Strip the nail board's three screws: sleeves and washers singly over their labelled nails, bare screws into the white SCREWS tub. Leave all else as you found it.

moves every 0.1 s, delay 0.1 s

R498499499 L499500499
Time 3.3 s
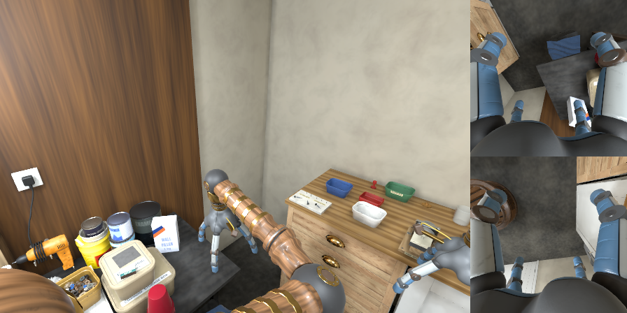C525 R638642346497600505598504481195t500390679i609500679m500609679r391500679e662588241 L494662414510599505466508406195t500610679i610500679m500390679r390500679e541608324 E530523

Li503500499r497500499
Li513500495r487500495
R499499500 L498499500i523500489r477500489
Li529500483r471500483
Li522500484r478500484
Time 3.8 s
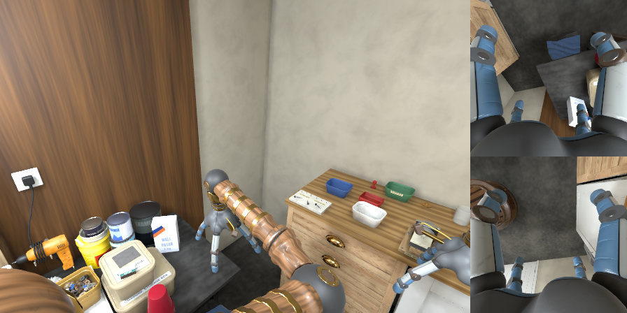C525 R638642346497600505598504481195t500390679i609500679m500609679r391500679e662589241 L494662414510599505466508406195t500610679i628500671m500390679r372500671e541608324 E530523

Li511500491r489500491
Li505500496r495500496
hold
hold
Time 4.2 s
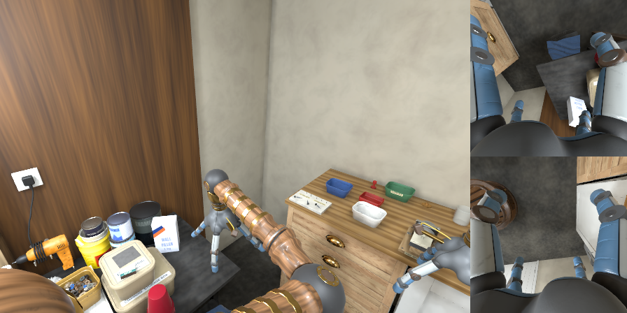C525 R638642346497600505598504481195t500390679i609500679m500609679r391500679e662589241 L494662414510599505466508406195t500610679i641500662m500390679r359500662e541608324 E530523

Ri503500499r497500499 Li505500496r495500496
Ri513500494r487500494
Ri523500489r477500489 Li502500498r498500498
Ri526500486r474500486
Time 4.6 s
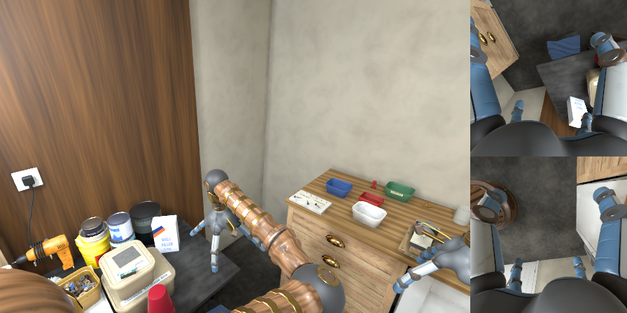C525 R638642346497600505598504481195t500390679i617500676m500609679r383500676e662589241 L494662414510599505466508406195t500610679i646500658m500390679r354500658e541608324 E530523

Ri521500486r479500486
Ri513500490r487500490
Ri505500496r495500496
Ri505500496r495500496
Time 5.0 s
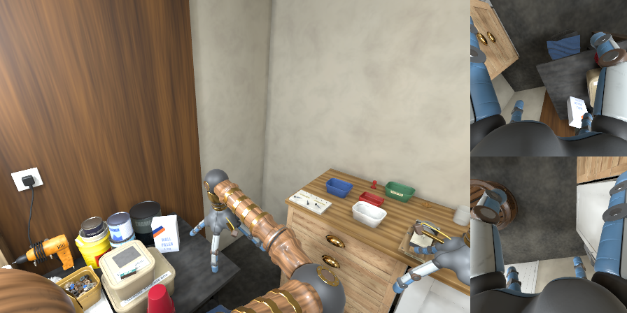C525 R638642346497600505598504481195t500390679i641500662m500609679r359500662e662589241 L494662414510599505466508406195t500610679i646500657m500390679r354500657e541608324 E530523

Ri504500496r496500496
R498497499 L499498499
R498493499i503500497r497500497e499494503 L499493499e499494502
R499487499i505500496r495500496e498488503 L499487500e499487502
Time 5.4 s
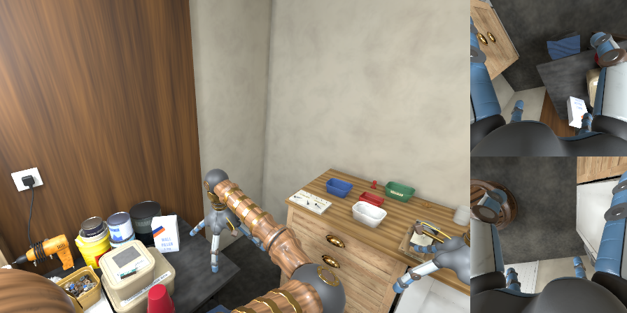C525 R638642346497600505598504481195t500390679i642500661m500609679r358500661e662589241 L494662414510599505466508406195t500610679i646500657m500390679r354500657e541608324 E530524

R499481499e498483504 L498482500e498482502
R498477499i502500498r498500498e498480504 L498478499e498480502
R498473500e498478505 L498474499e499477502
R498473500e498477505 L499474499e499477502
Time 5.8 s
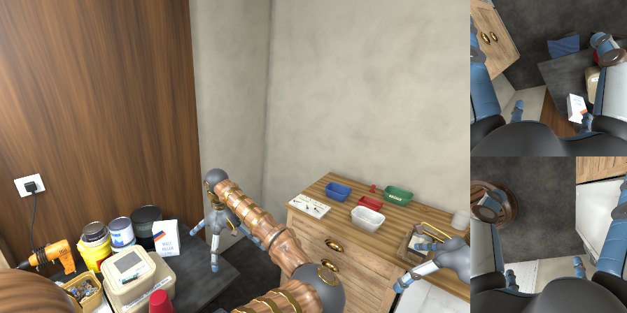C525 R638641346497600505598504481195t500390679i646500657m500609679r354500657e662590241 L494661414510599505466508406195t500610679i646500657m500390679r354500657e541609324 E530523

R498476500e499478504 L499477500e499478502
R498479499e499480504 L499479500e499480502
R499480499e498482504 L498481499e499482502
R499481500e498483504 L498482499e498482502
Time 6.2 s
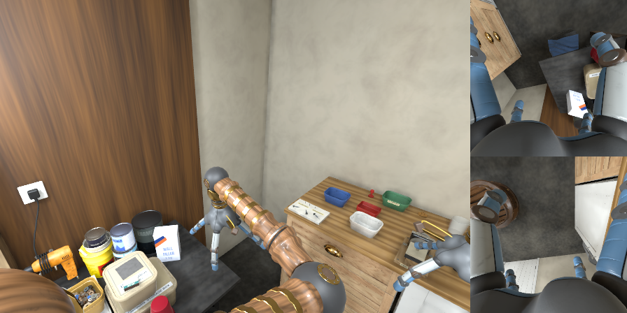C525 R638640346497600505598504481195t500390679i646500658m500609679r354500658e662588241 L494660414510599505466508406195t500610679i646500657m500390679r354500657e542608324 E530523

R498480500e498482504 L499481499e498481501
R498478499e498479504 L499478499e499479502
R498479499e499480503 L498480499e499480502
R499481499e498482504 L498482500e498482502
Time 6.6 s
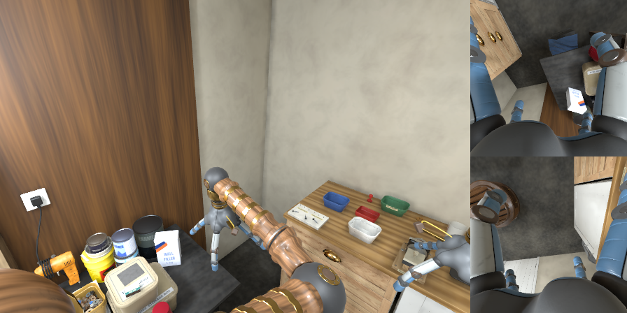C525 R638640346497600505598504481195t500390679i646500658m500609679r354500658e662588241 L494660414510599505466508406195t500610679i646500657m500390679r354500657e542607324 E530523

R499480499e498481504 L498481500e498481502
R498478500e498480504 L499478500e499479502
R498478500e498480504 L499479499e499479502
R498479499e498480504 L498480499e499480502
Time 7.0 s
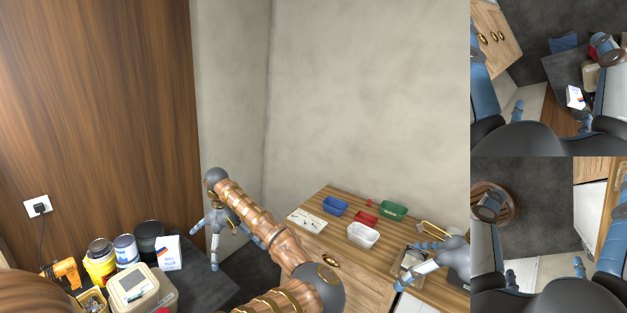C525 R638640346497600505598504481195t500390679i646500658m500609679r354500658e662589241 L494660414510599505466508406195t500610679i646500657m500390679r354500657e541609324 E530523

R498482499e498482504 L498483499e498482502
R498487499e498485503 L498487499e498484501
R498493499 L499493500
L499498500
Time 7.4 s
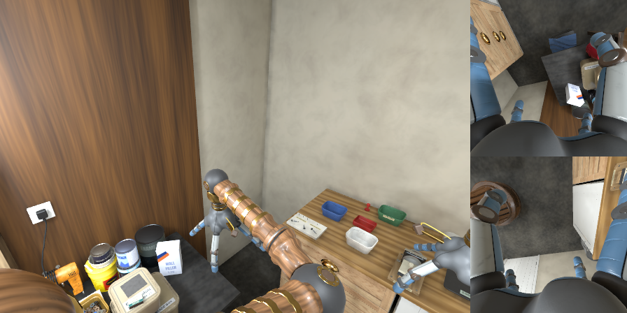C525 R638642346497600505598504481195t500390679i646500658m500609679r354500658e662589241 L494662414510599505466508406195t500610679i646500657m500390679r354500657e541609324 E530523

R499499500
hold
hold
R497499498501499499500t500501500 L499500499500500499500t500499500m500501500
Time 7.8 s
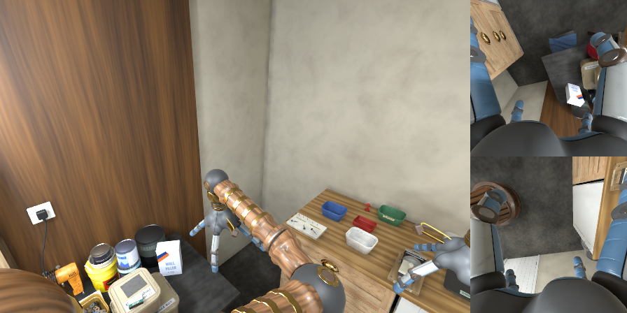C525 R638642346497600505598504481195t500390679i646500658m500609679r354500658e661588241 L494662414510599505466508406195t500610679i646500657m500390679r354500657e541608324 E530523

R496503495502492497500t500506500m500494500 L506503499499500497500t500494500m500506500e502488503
R496508492504484494500t500512500m500489500 L514508500498499495500t500488500m500512500e504478505
R495514488507474491500t500511500m500489500 L525513501496499492500t500489500m500512500e502482506
R493519485510466488500t500509500m500489500 L532517502495499490500t500491500m500511500e498490508
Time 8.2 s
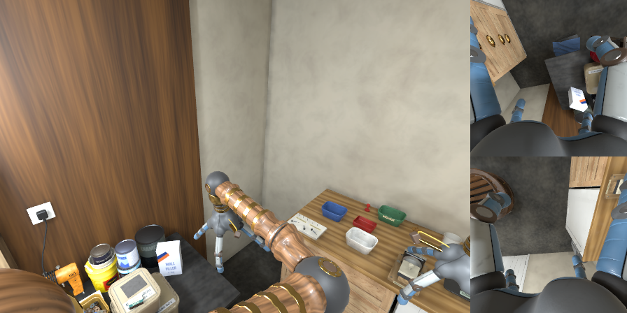C525 R637645344502599510600498500181t500400679i646500658m500600679r354500658e663589238 L499666414516599502467508406180t500600679i646500657m500400679r354500657e543604324 E530523

R493520484511464487500t500506500m500489500 L535519502495499488500t500494500m500511500e496494508
R494519483510464487500t500505500m500489500 L535519501495499488500t500495500m500511500e495495509
R493520483510464488500t500505500m500489500 L534519502495499488500t500495500m500511500
R493520483510464488500t500507500m500489500e504511459 L534519502495499488500t500493500m500511500
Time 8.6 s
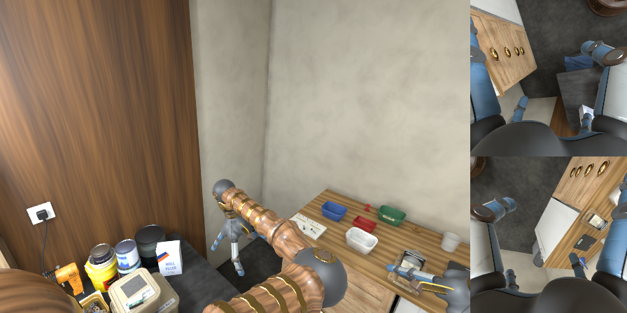C525 R635654338511595529582475551159t500409679i646500658m500587679r354500658e666594223 L516674415533594494469505405158t500591679i646500657m500414679r354500657e542600327 E530523

R494520484510464487500t500508500m500489500e503507458 L534520502495499488500t500492500m500511500
R494520484510464487500t500508500m500489500e501509457 L534520503495499488500t500492500m500511500
R494521483510463488500t500508500m500489500e499508457 L534520502495498487500t500492500m500512500
R495519484510465489500t500508500m500488500e499501459 L533519502496498488500t500492500m500512500
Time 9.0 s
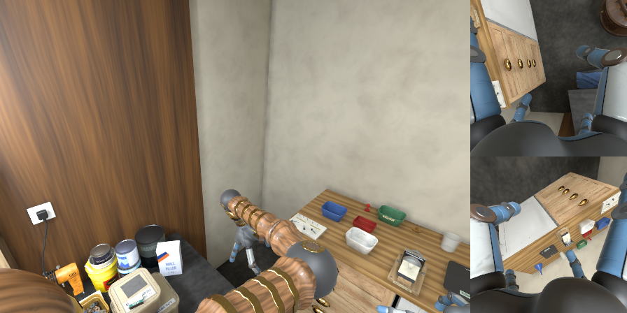C524 R632664331507587549535452581135t500418679i646500658m500573679r354500658e667598203 L533683416549586486471501404135t500582679i646500657m500427679r354500657e539599331 E530523

R496515487508472491500t500508500m500488500 L526515502497499490500t500492500m500512500
R497510491506480493500t500508500m500488500 L518511501498499493500t500492500m500512500
R498505496503490497500t500509500m500488500 L508506500499499496500t500491500m500512500
R499501498501497500500t500511500m500487500 Lt500489500m500513500
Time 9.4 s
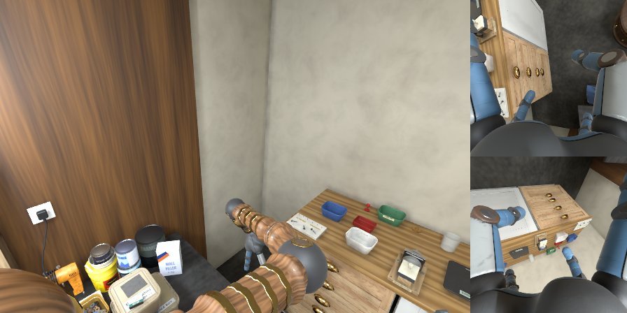C524 R631670327497581559496441581110t500429679i646500658m500559679r354500658e666597189 L545689417560578483473500404109t500571679i646500657m500442679r354500657e535601335 E530523

Rt500512500m500487498 Lt500488500m500513500
Rt500512499m500487492 Lt500488500m500513500
Rt500513499m500488488 Lt500487500m500513500
Rt500512499m500489486 Lt500487500m500513500
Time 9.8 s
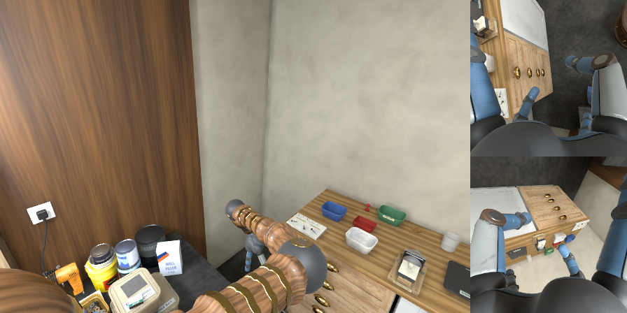C524 R631670327496581559495441580078t500444679i646500658m500542674r354500658e666597187 L545689417560578483473500404079t500556679i646500657m500458679r354500657e535601335 E530523

R497499500t500511496m500489492 L497499499t500487500m500513500
R496498500t500511491m500489496 Lt500487499m500513499
R497498499t500510489m500490499 Lt500487499m500507499
Rt500512489m500488499 Lt500487500m500506500
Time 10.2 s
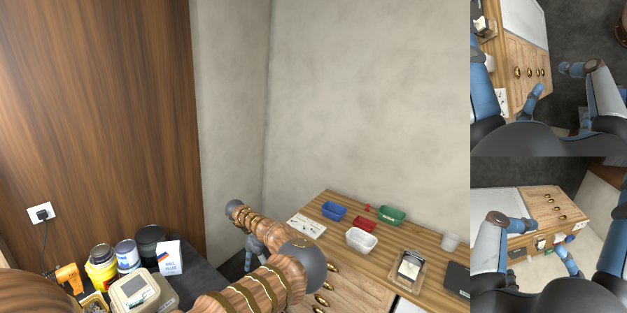C524 R630670327496581559495441580049t500460672i646500658m500528663r354500658e666597187 L545689417560578483473500404046t500538679i646500657m500473679r354500657e535601335 E530523

Rt500511493m500494499 Lt500489500m500504500
Rt500508497m500494500 Lt500494500m500502499
Rt500505499 L498499500t500493497i497500503m500514494r503500503
Rt500504500 Lt500497500i499500500m500501500r501500500e496516497
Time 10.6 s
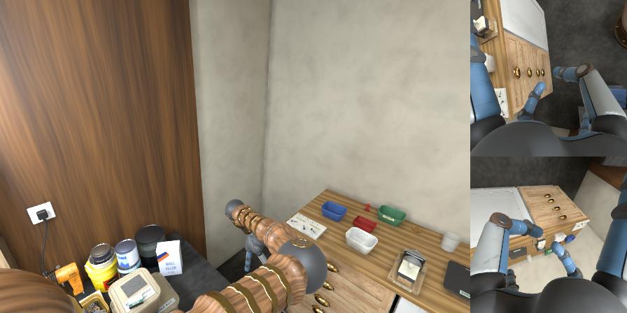C524 R631670327496581559495441580027t500473663i646500658m500519663r354500658e666597187 L545689417560578483473500404029t500526679i646500657m500478678r354500657e535601335 E530523

Rt500504500 Lt500496498i499500501m500505498r501500501e495529493
Rt500506500 Lt500488494i497500502m500515491r503500502e493532492
Rt500505500 Lt500499501i503500497m500496502r497500497e491531493
Rt500505500 Lt500499500i503500498m500501499r497500498e490530494
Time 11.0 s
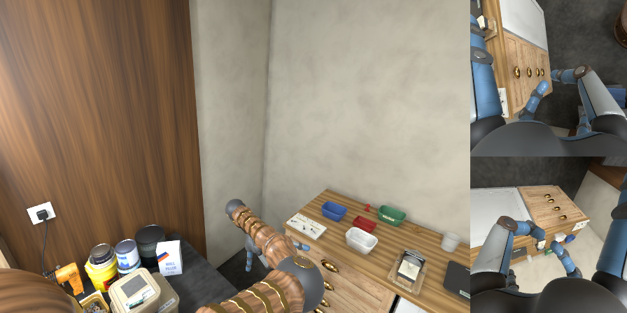C524 R631670327496581559495441580019t500479663i646500658m500518663r354500658e666598187 L544689417560579483473500404006t500516674i641500662m500490672r359500662e534611332 E530523

Rt500501498i499500501m500496497r501500501 Lt500506504i503500497m500488506r497500497e488529495
Rt500502500i500500499m500499500r500500499 Li504500496r496500496e487527496
Ri500500499r500500499 Le485527496
Ri501500499m500502501r499500499 Le484526497
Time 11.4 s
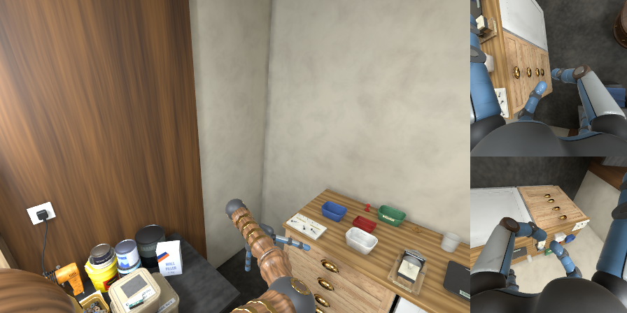C524 R631670327496581559495441580014t500482662i645500658m500516662r355500658e666597187 L545689417559579483473500404022t500522678i644500659m500480678r356500659e530623328 E530523

Rm500501500 Le483524498
Le482523499
Le481522499
Le481521500
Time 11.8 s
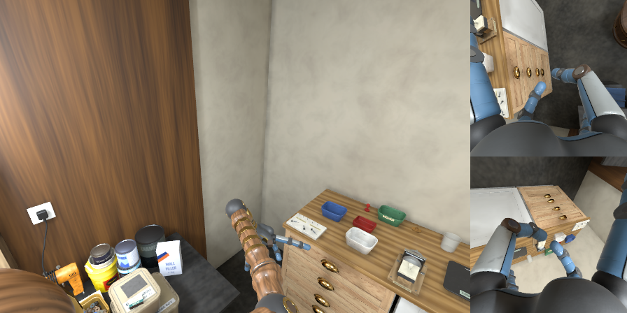C524 R631670327496581559495441580015t500483663i646500657m500517663r354500657e666597187 L545689417559579483473500404024t500522679i645500658m500478679r355500658e524635326 E530523

Le480519500
Le480518501
Le480516502
Le479515502
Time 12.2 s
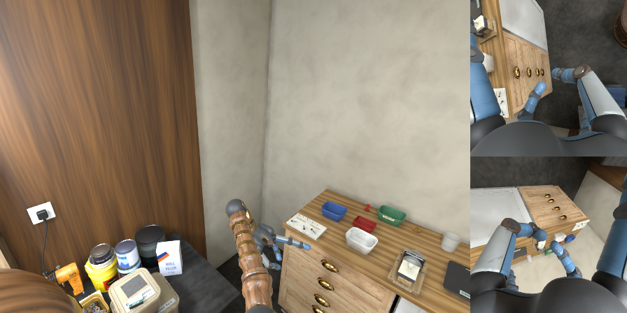C524 R631670327496581559495441580015t500483663i646500657m500517663r354500657e667597187 L545689417559579483473500404024t500522679i645500658m500478679r355500658e515643325 E530523

Le478513503
Le478513503
Le479512504
Le479510504
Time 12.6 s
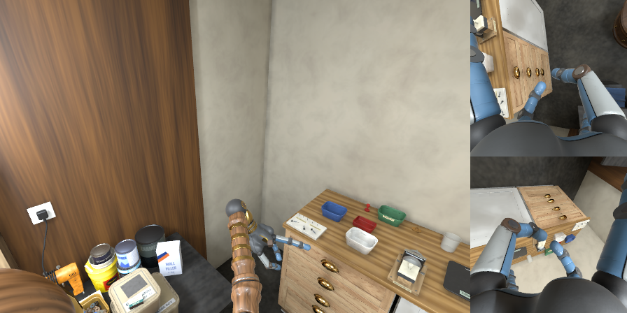C524 R631670327496581559495441580015t500483663i646500657m500517663r354500657e667597187 L545689417559579483473500404024t500522679i645500658m500478679r355500658e506651325 E530523

Le479508504
Le479508505
Le479507505
Le479506505
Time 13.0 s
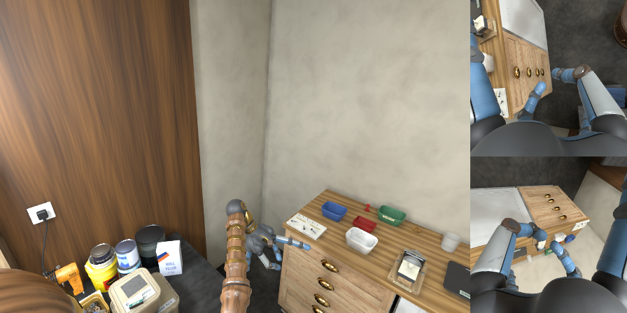C524 R631670327496581559495441580015t500483663i646500657m500517663r354500657e667597187 L545689417559579483473500404024t500522679i645500658m500478679r355500658e497655326 E530523

Le480504506
Le480504506
Le480503506
Le480502506
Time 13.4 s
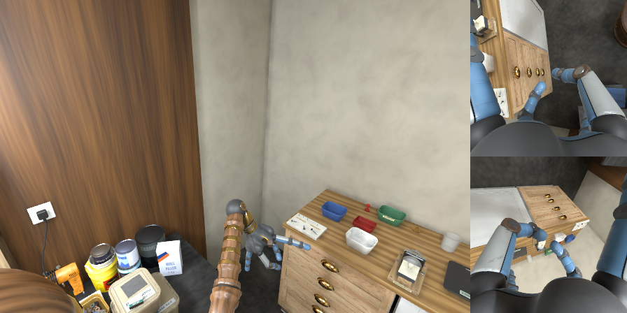C524 R631670327496581559495441580015t500483663i646500657m500517663r354500657e667597187 L545689417560579483473500404024t500522679i645500658m500478679r355500658e488658328 E530523

Le480501507
Le481500507
Le483500507
hold
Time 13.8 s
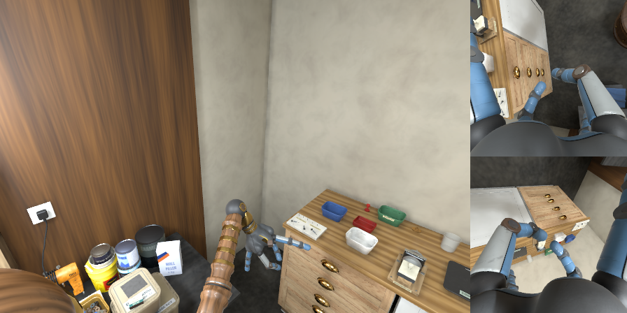C524 R631670327496581559495441580015t500483663i646500657m500517663r354500657e667597187 L545689417560578483473500404024t500522679i645500658m500478679r355500658e479660330 E530523

hold
hold
hold
hold
Re497512502
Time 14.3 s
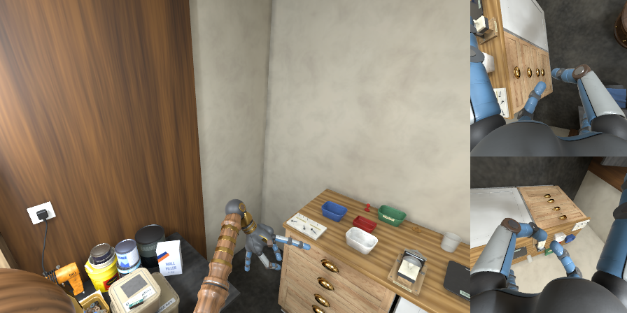C524 R631670327496581559495441580015t500483663i646500657m500517663r354500657e667597187 L545689417560578483473500404024t500522679i645500658m500478679r355500658e476660330 E530523

Re493526498
Re490533498
Re488535499 L499499499
Re487535500
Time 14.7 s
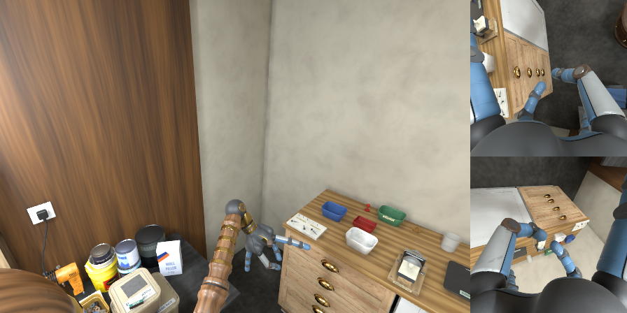C524 R631670327496581559495441581015t500483663i646500657m500517663r354500657e664607185 L545689417560578483473500404024t500522679i645500658m500478679r355500658e476660330 E530523

Re487533500
Re486533502
Re484533503
Re483533505
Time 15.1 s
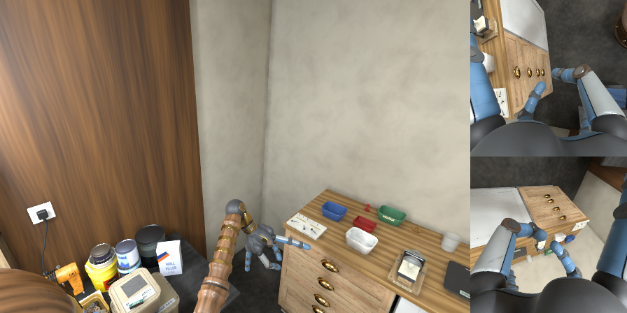C524 R631670327496581559495441581015t500483663i646500657m500517663r354500657e658621184 L545689417560578483473500404024t500522679i645500658m500478679r355500658e477660330 E530523

Re483531506
Re482530507
Re480530508
Re480529509
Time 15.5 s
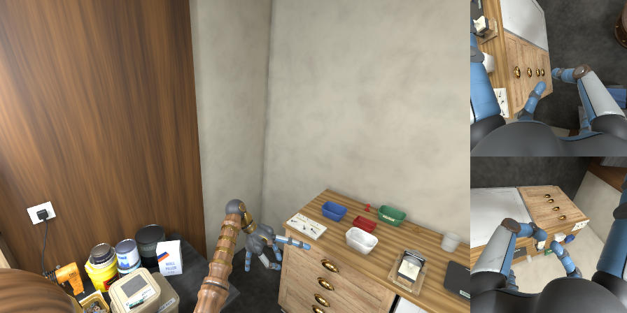C524 R631670327496581559495441581015t500483663i646500657m500517663r354500657e650636184 L545689417560578483473500404024t500522679i645500658m500478679r355500658e477660330 E530523

Re480527510
Re479526511
Re478525512
Re478524513
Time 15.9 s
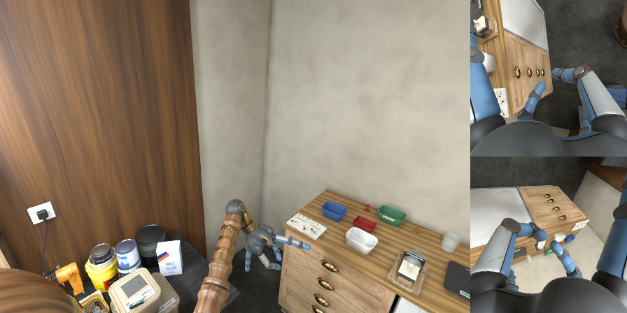C524 R631670327496581559495441580015t500483663i646500657m500517663r354500657e640648187 L545689417560578483473500404024t500522679i645500658m500478679r355500658e477660330 E530523

Re478523513
Re478521514
Re478520515
Re478519515
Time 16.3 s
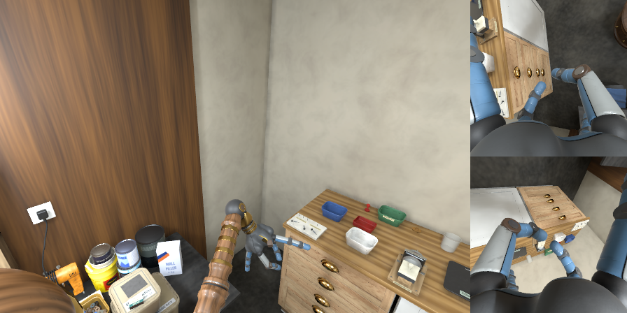C524 R631670327496581559495441580015t500483663i646500657m500517663r354500657e630659191 L545689417560578483473500404024t500522679i645500658m500478679r355500658e477660330 E530523

Re478517515
Re479515516
Re479514516
Re480513515
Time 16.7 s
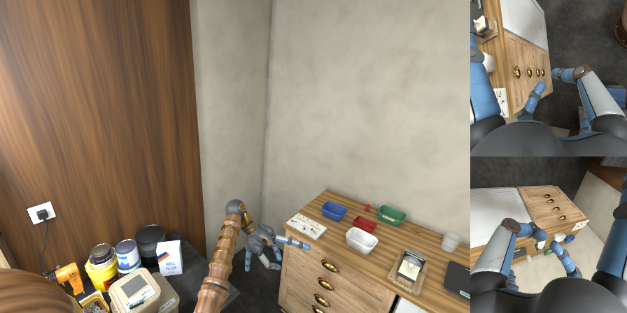C524 R631670327496581559495441580015t500483663i646500657m500517663r354500657e620667197 L545689417560578483473500404024t500522679i645500658m500478679r355500658e477660330 E530523

Re481511515
R499500499e487507512
Re495502506
hold
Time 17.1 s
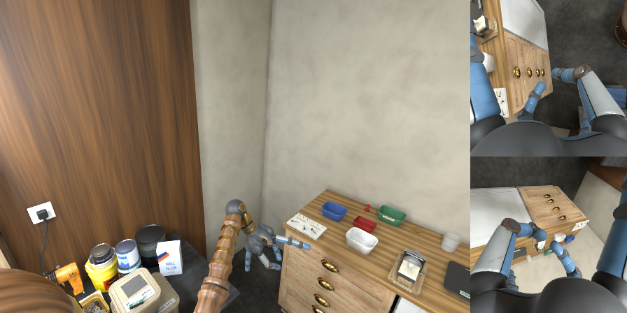C525 R631670327496581559495441581015t500483663i646500657m500517663r354500657e611673202 L545689417560578483473500404024t500522679i645500658m500478679r355500658e477660330 E530523

hold
hold
Re498501506
Re489505511
Re484507514
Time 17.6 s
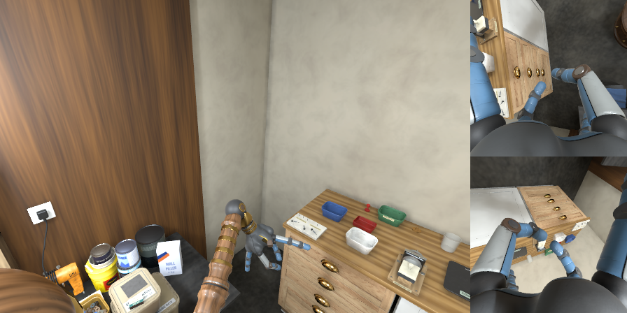C524 R631670327496581559495441581015t500483663i646500657m500517663r354500657e609673203 L545689417560578483473500404024t500522679i645500658m500478679r355500658e477660330 E530523

Re484507514
Re485506514
Re487504513
Re488503512
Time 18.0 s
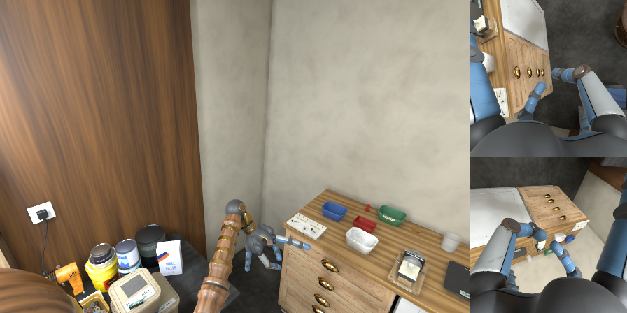C525 R631670327496581559495441581015t500483663i646500657m500517663r354500657e602677209 L545689417560578483473500404024t500522679i645500658m500478679r355500658e477660330 E530523

Re489503511
Re489503511
Re491502510
hold
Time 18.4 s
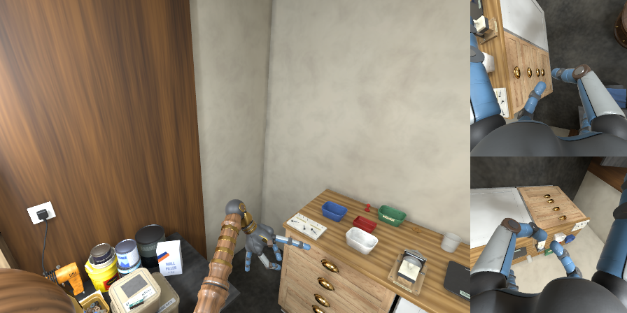C524 R631670327496581559495441581015t500483663i646500657m500517663r354500657e595679213 L545689417560578483473500404024t500522679i645500658m500478679r355500658e477660330 E530523

hold
hold
L498499486
R500500499 L496499471
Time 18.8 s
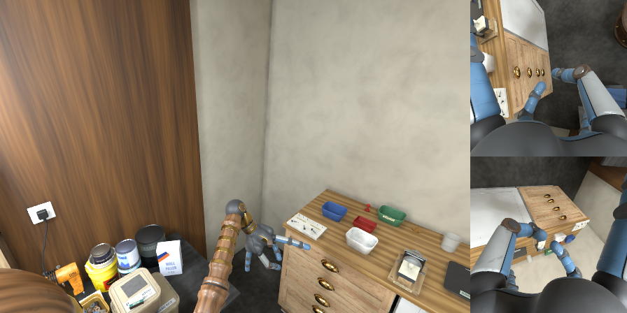C525 R631670327496581559495441581015t500483663i646500657m500517663r354500657e594679215 L545689417560578483473500404024t500522679i645500658m500478679r355500658e477660330 E530523

L494499456
R500499498 L493499444
R501500499 L492500439
L492500441
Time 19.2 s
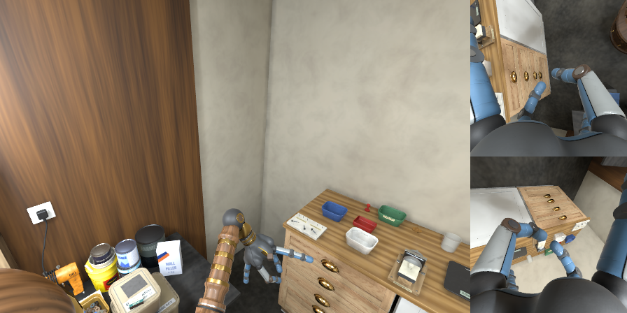C525 R631670327496581559495441581015t500483663i646500657m500517663r354500657e594679214 L543689399560578484474501403024t500522679i645500658m500478679r355500658e474671315 E530523

L494501453
R500500500 L495501467
R500500500 L497500483
L499500495
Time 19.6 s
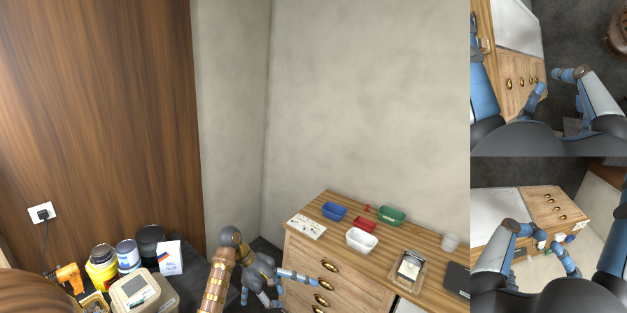C524 R632670328496581559495441581015t500483663i646500657m500517663r354500657e594679215 L540689379560578485474501403024t500522679i645500658m500478679r355500658e469679299 E530523

L500500499
hold
L499499499500501500500
hold
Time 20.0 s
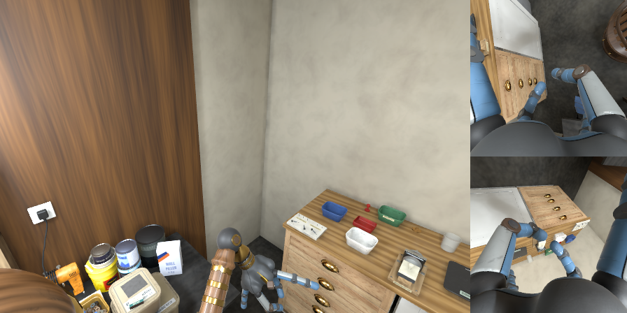C524 R632671327496581559495441581015t500483663i646500657m500517663r354500657e594679215 L540689377560578483473500404024t500522679i645500658m500478679r355500658e469679298 E530523

R500499498
R500499498
hold
hold
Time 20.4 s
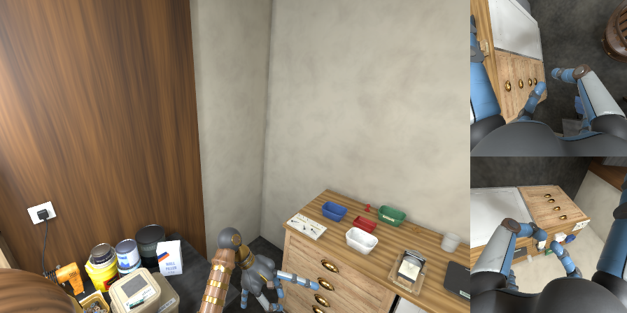C524 R632671327496581559495441581015t500483663i646500657m500517663r354500657e594679215 L540689377560578483473500404024t500522679i645500658m500478679r355500658e469679299 E530523

B501500500
B503499501
B507498502
B511497504
B514497505
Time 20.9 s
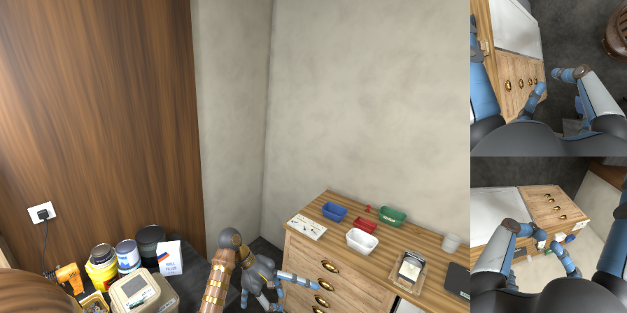C524 R632670327497581559495441580015t500483663i646500657m500517663r354500657e595679215 L540689377560578483473500404024t500522679i645500658m500478679r355500658e469679300 E530523

B517496506
B521495507
B524494508
B527493509
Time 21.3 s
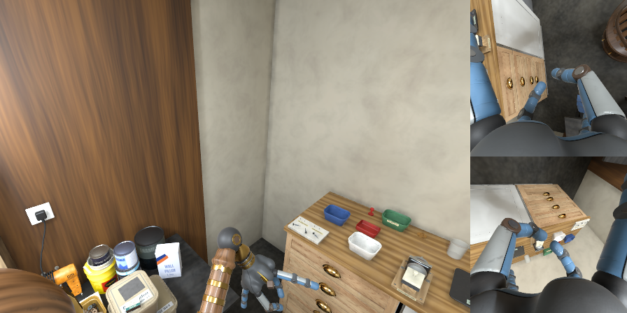C524 R632670327497581559495441581015t500483663i646500657m500517663r354500657e595679215 L540689377560578483473500404024t500522679i645500658m500478679r355500658e469679299 E530523

B530492511
B534492512
B536491512
B538491513
